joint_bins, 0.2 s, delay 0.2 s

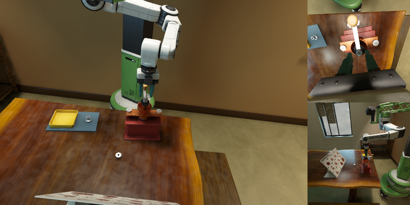R joints -129 81 100 107 -79 -83 -15, 446 395 252, 0 0 -100, -57 82 0, 39. Torso joints 545. Base. Camera 1128 752 800, -72 -33 -61, -49 87 11

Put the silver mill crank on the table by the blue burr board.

128 126 130 127 130 129 128 43 128 128 128 128
